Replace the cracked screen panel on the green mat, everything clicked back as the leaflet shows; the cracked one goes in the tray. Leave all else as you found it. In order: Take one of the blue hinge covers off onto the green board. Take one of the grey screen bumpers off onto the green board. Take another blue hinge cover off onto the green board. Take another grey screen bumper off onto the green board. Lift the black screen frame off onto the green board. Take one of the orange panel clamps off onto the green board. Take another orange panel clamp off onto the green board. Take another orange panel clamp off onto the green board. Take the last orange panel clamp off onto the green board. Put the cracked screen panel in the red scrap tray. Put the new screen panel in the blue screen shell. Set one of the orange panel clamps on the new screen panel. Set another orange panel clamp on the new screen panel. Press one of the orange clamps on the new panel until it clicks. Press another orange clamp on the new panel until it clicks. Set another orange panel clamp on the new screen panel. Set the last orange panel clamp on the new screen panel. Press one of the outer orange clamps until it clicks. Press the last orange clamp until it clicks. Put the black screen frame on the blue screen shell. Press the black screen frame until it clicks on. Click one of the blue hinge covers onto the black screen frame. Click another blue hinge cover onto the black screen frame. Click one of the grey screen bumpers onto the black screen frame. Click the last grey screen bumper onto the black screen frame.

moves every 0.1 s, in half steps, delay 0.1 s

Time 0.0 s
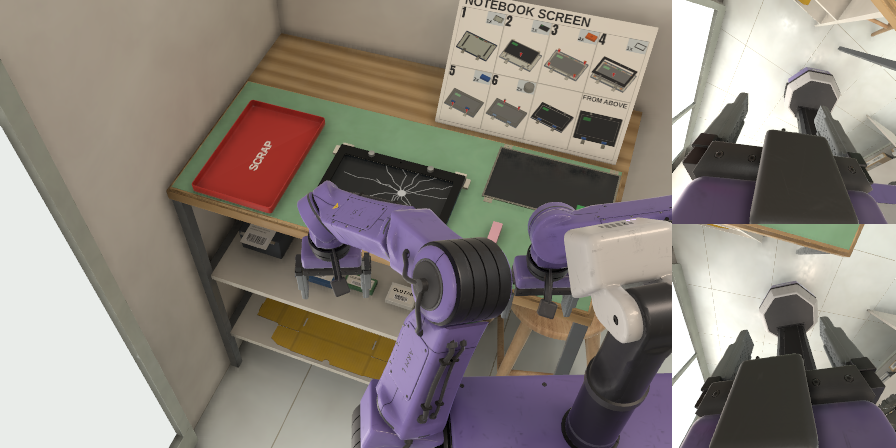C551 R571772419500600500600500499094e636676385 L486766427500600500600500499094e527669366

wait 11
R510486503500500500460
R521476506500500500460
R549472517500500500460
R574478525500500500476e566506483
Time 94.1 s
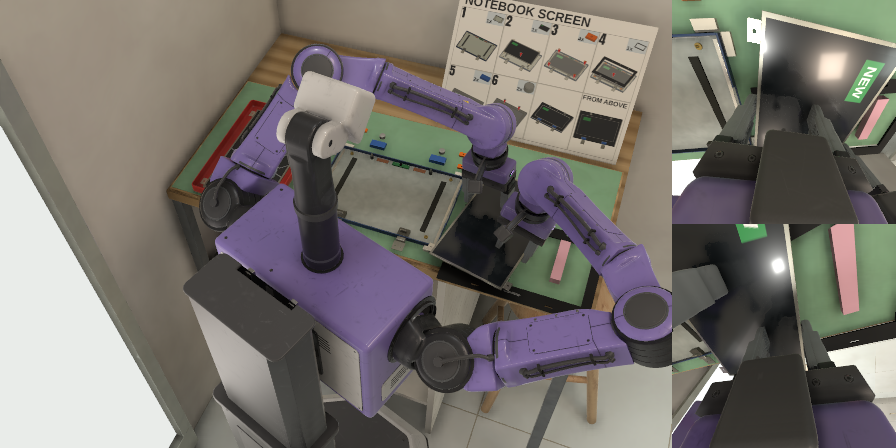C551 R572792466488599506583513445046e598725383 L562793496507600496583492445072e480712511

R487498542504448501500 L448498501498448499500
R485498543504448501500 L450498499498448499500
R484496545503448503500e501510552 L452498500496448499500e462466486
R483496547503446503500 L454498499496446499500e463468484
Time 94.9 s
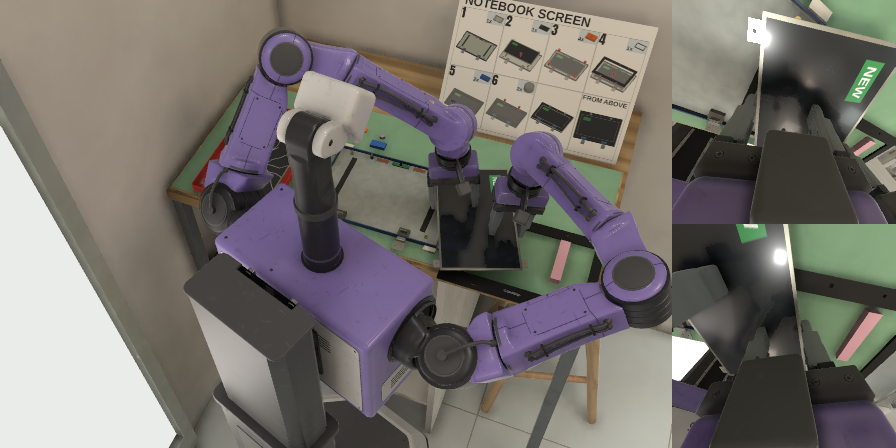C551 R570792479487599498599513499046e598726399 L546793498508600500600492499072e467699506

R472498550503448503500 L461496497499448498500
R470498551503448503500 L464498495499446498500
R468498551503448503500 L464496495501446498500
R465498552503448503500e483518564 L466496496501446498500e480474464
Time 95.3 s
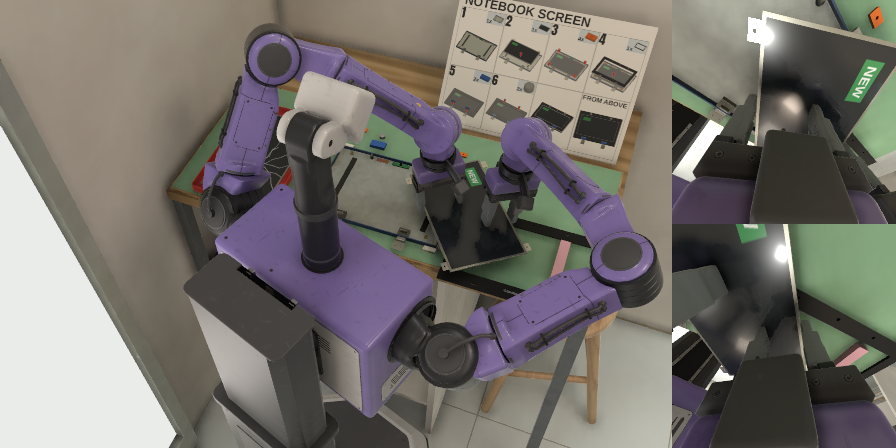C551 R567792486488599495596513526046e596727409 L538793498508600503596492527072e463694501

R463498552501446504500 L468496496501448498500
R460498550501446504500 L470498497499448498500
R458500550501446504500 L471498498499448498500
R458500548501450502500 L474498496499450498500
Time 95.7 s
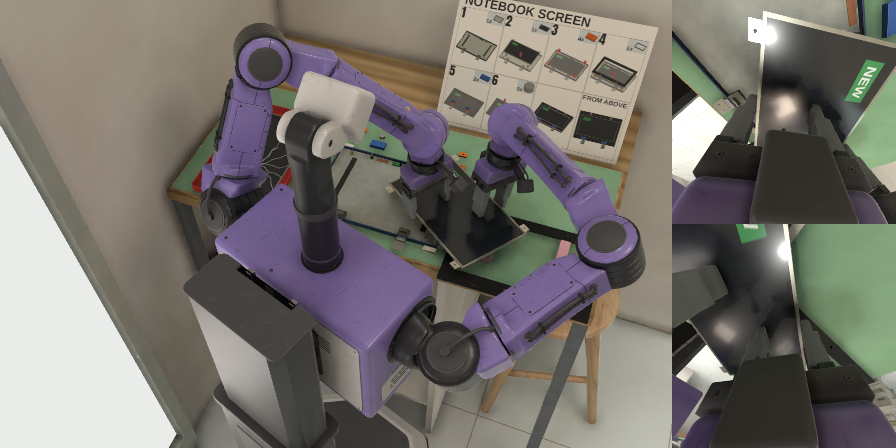C551 R563792494489599491584514552046e593730419 L532793497506600505585492552072e459690495

R460498542501454502500 L478496497501454498500
R465498531501464502500 L486496498501464498500
R475498520501476504500 L494498500501476498500
hold
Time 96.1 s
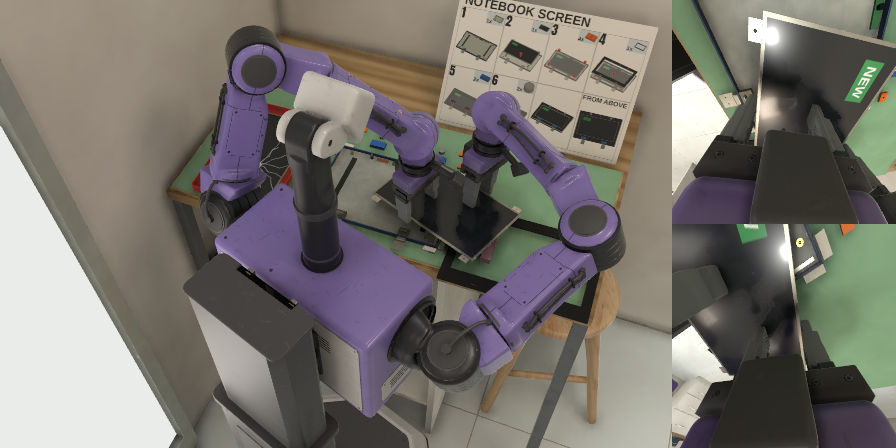C551 R558792501492599489569514571046e589731428 L527793497505600506569492572072e458687489

hold
hold
hold
B500500504
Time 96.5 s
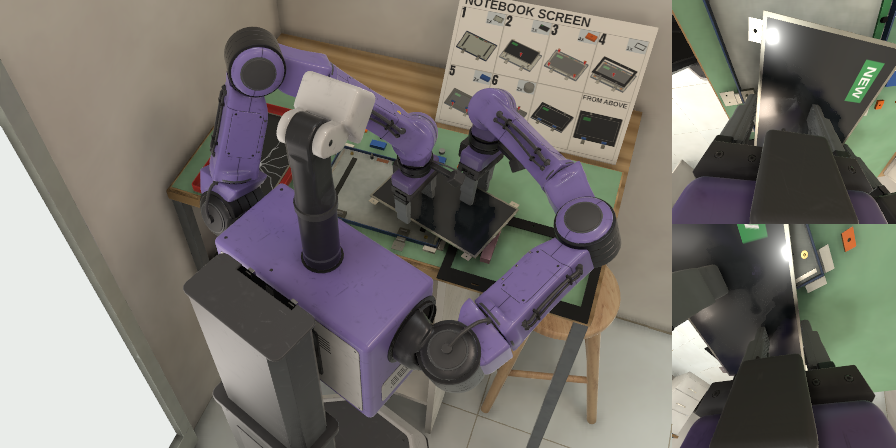C551 R557792503492599489565514575046e588731429 L527793497505600506566492575072e458687488

B500500517
B500500535
R487500500 L503498503 B500500552
Re501508502 B500500563
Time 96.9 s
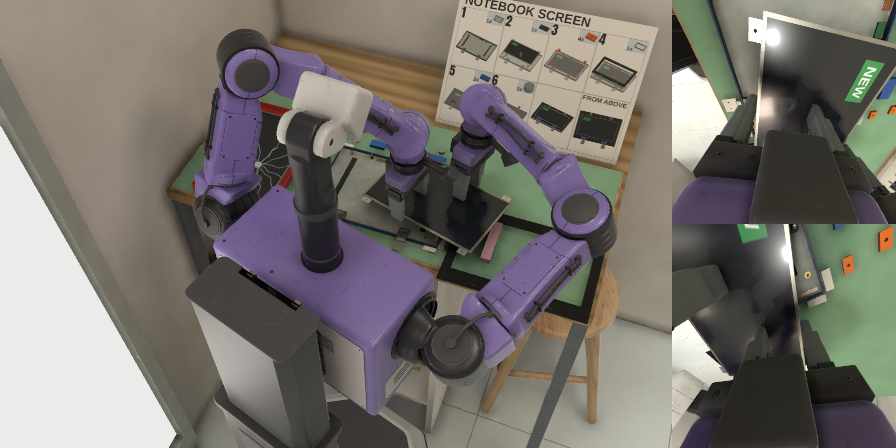C551 R552792507492599489560514579046e587732434 L522793500504600507561492579072e454687487

L501496504 B500500568
B500500566
L506496502 B500500557
B500500544
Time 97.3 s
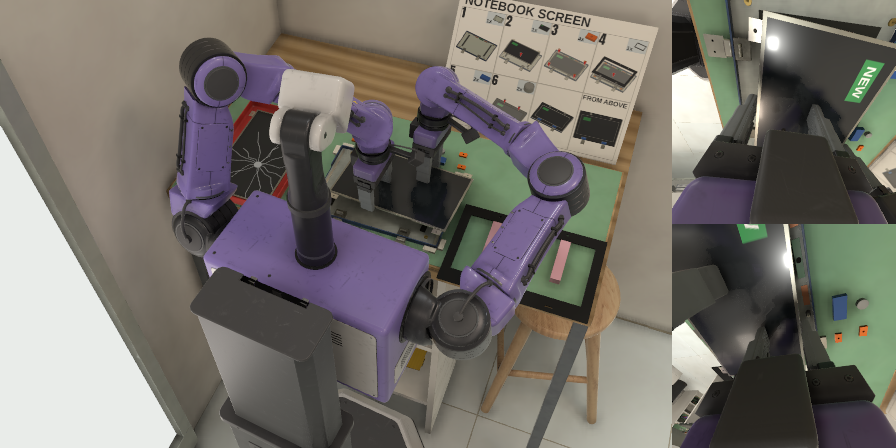C551 R532792521495599487545514588046e582732455 L504793507503600507545492589072e441687482

B500500526
R495498494 L510496503
R498498493
hold
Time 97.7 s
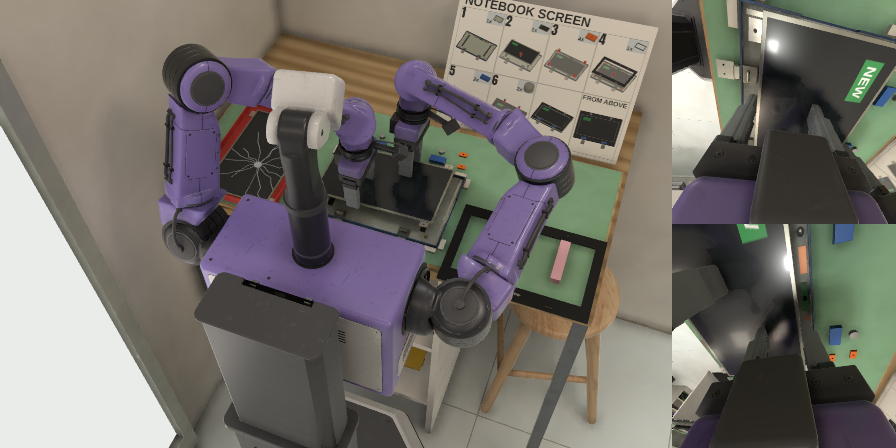C551 R525792524496599487539514591046e578732464 L498793509502600507539492592072e436687479

hold
L505498504
hold
hold
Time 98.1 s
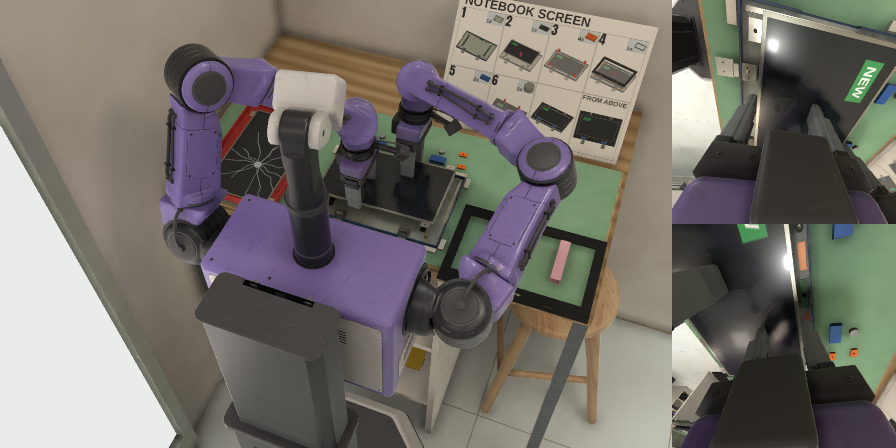C551 R526792524495599487539514591046e578732464 L499793509502600507539492592072e436687479

R496512493499500504500 L508510500502498499500
R496524493500498506500 L510522501504498501500
R496538493 L510534501
R496542493 L510540503
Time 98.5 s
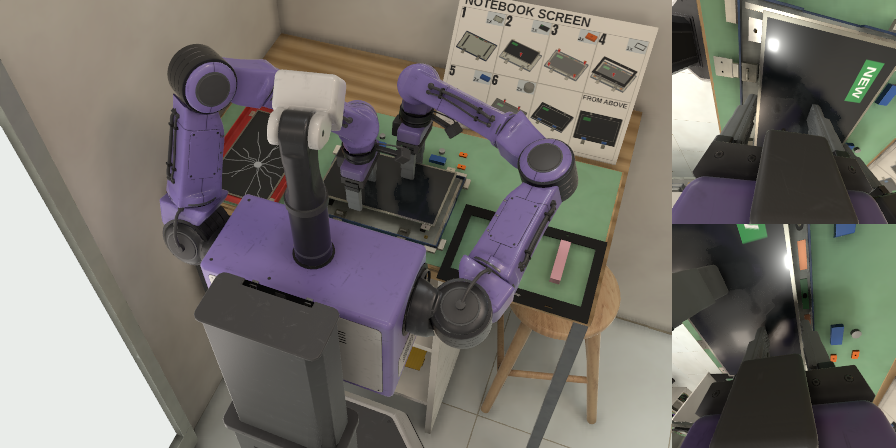C551 R526794524495599488539513591046e579733463 L499795508501600508539492592072e437687479

R495538494 L508536502
R494532494 L505528504
L505516504
hold
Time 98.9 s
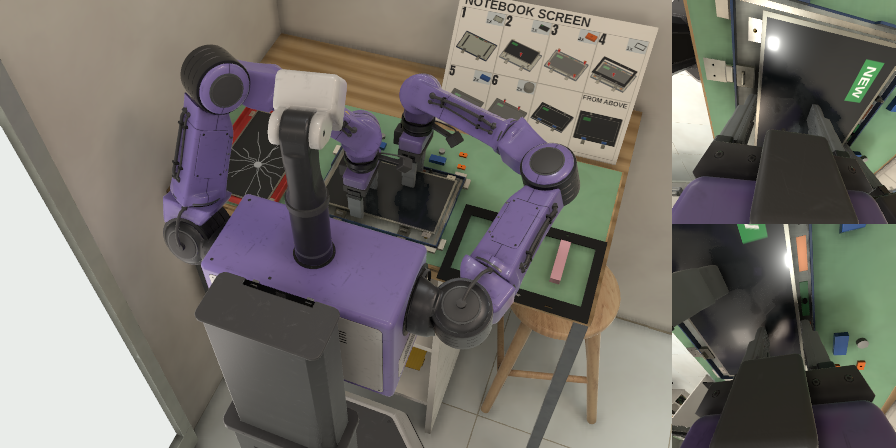C551 R526800524494599488538513591046e580736464 L500800508501600508539492592072e442688480

R494504494
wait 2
R495500496 L504498501
R496500499 L502498501
R499500502 L501498498
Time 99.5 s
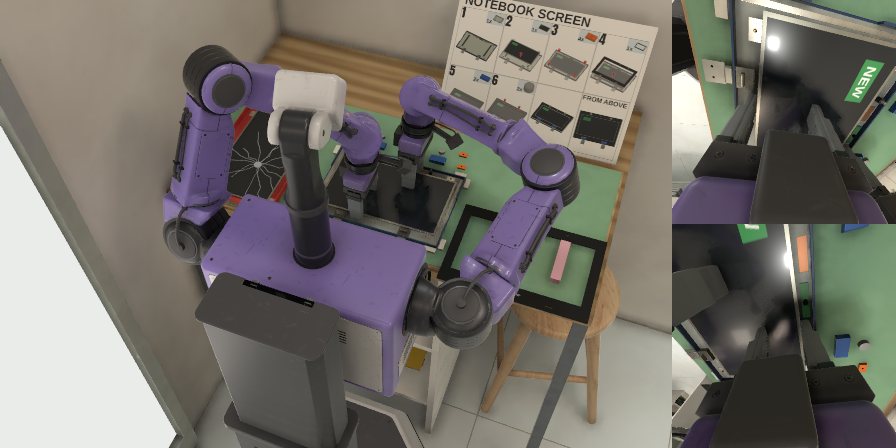C551 R526801524494599488538513591046e580736464 L500801508500600508539492592072e443689480

R501500502 L499498496
R501494502499500502500 L497492495
R501486502e502502499 L499484496
R501470502 L499470498
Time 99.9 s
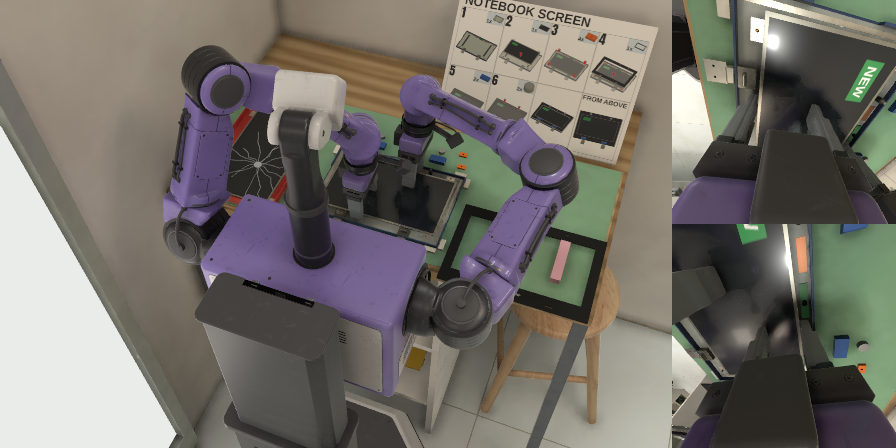C551 R526801524493599487538514591044e580737464 L499801508501600509539491592070e442688479

R500458500 L499458498
R500462500 L501464498e476492495
hold
L500492500
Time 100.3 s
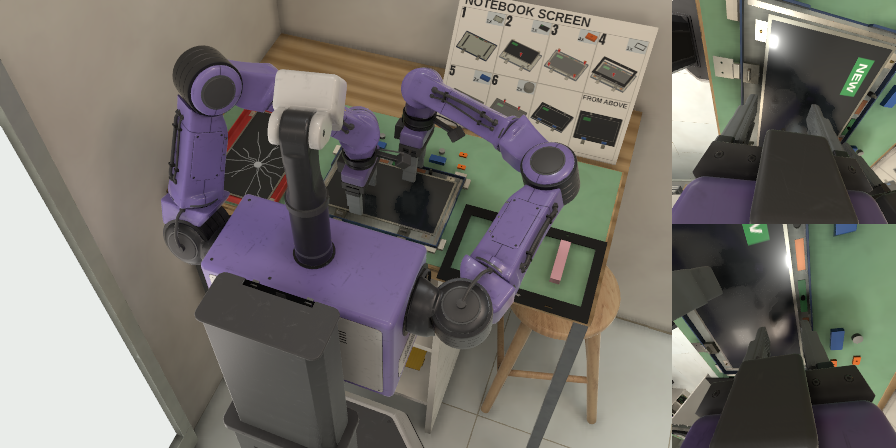C551 R527796524493599488538514591044e580735463 L499796507502600509538491592070e439687477

hold
hold
hold
R511500505501514498486 L497500516499512502460
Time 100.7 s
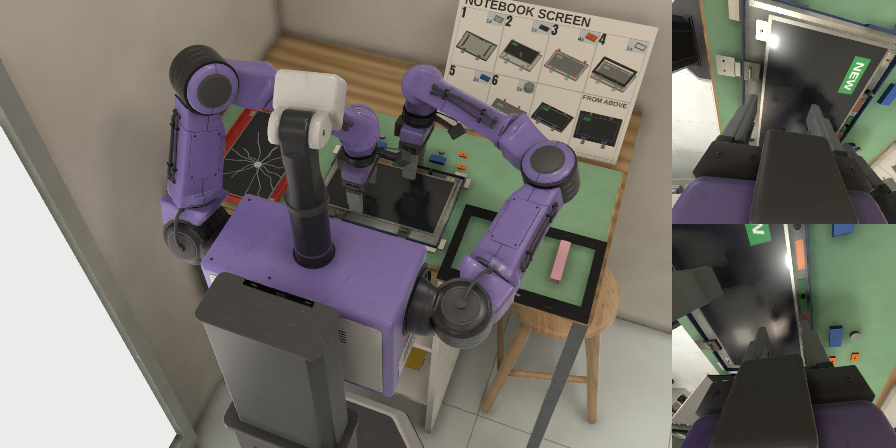C551 R527795524493599488538514591044e580734463 L499795507502600509538491592070e438687478

R522500511501528498500 L497500530499526502500
R534500519501540496500 L496500549499540502500
R538500520501546496500e509494490 L498500556498546501500
R538500518502548494500e507492492 L496500561498550501500
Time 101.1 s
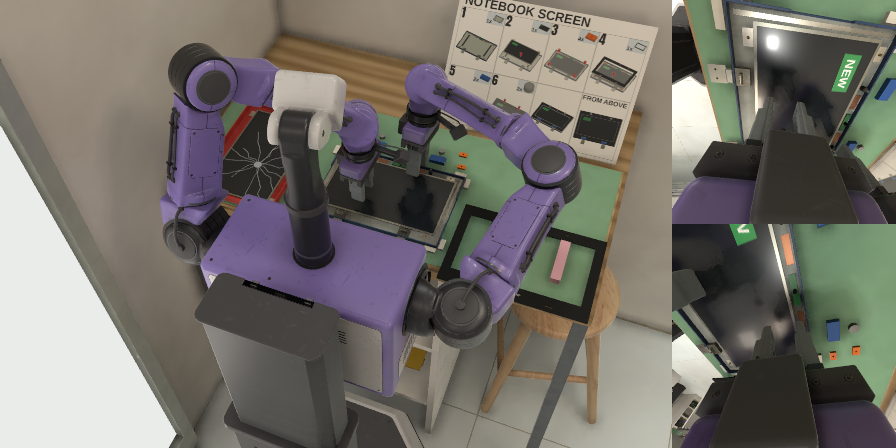C551 R529795525492599489548514586030e580733462 L499795511502600508548492587030e437688481

R536500517502548494500e507494492 L497500564499550504500
R535500517502548494500 L498500566499550504500
R533500516501548496500 L503500566499550504500
R531498516501548496500 L505500566499550502500e481538561
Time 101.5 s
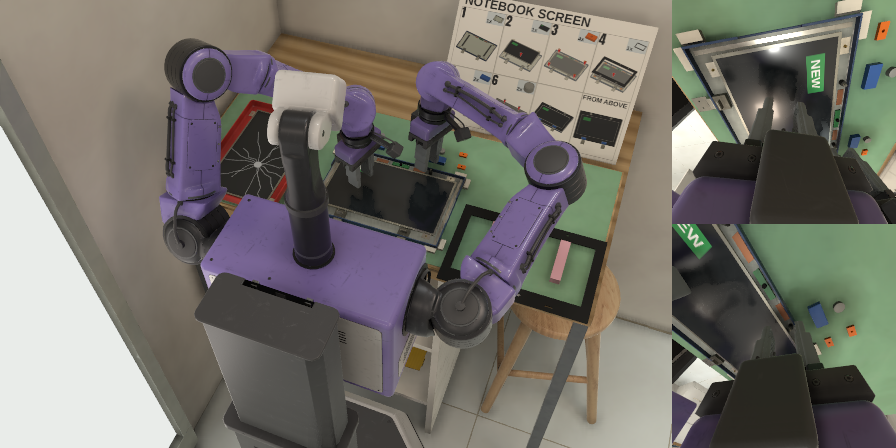C551 R535795528493599492570511571030e582732461 L498794521502600507570493571030e433692491

R529500515501548496500 L505500564499550502500
R526500516500548494500 L505500564498550501500
R526500516500548494500 L505500564498550501500
R528498517502548494500e498492499 L505500566499550504500
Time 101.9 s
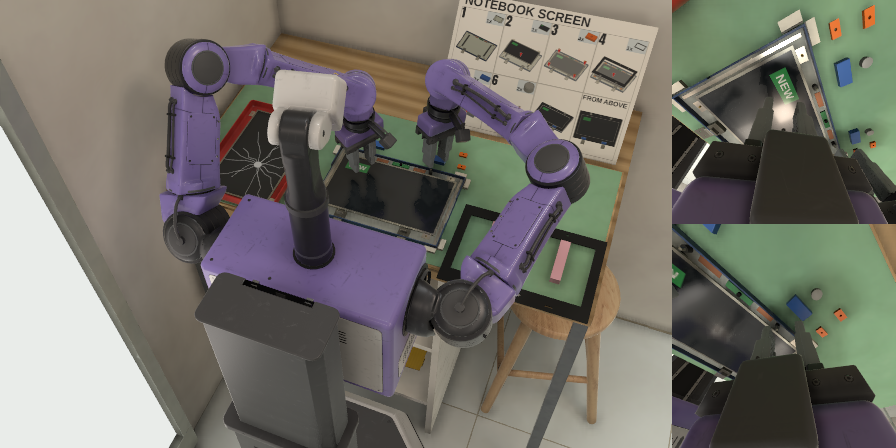C551 R540795531493600494586509550030e582730460 L499794531503600505587495549030e430698501

R531500516501548496500 L505500566499550502500
R533500516501548496500 L503500564499550502500
R535500517501548496500 L502500563499550502500e493546542
R532500518502548494500 L499500565499550502500
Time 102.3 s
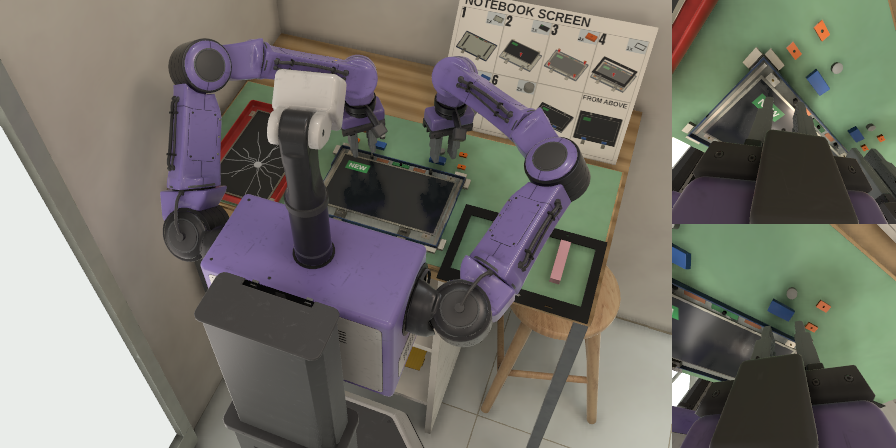C551 R545795534494600496596507526030e581728460 L500794542503600503597497524030e429704508

R532500518502550494500 L499500565499550504500
R533500516502548494500 L501500565499550504500
R533500516502548494500 L502500563499550504500
R533504516502548494500e495498503 L502504563499550502500
